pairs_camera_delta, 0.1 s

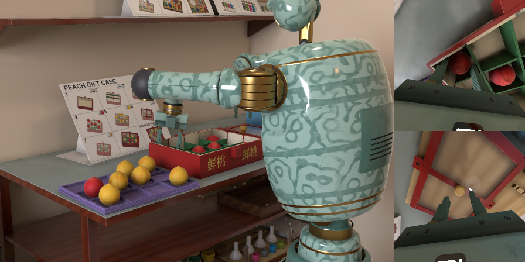R 189 -64 2183, 0 97 23, 100 1 -1, 46. L -98 55 1827, -12 97 22, 99 12 4, 54. Base. Camera 523, 0 -97 -22

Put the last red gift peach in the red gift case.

R: position x=+0 y=+0 z=+0 | L: position x=-2 y=-30 z=-6 rotation rx=-0.1 ry=+0.0 rz=+0.0 | base forward=+0 left=+0 turn_left=+0.0
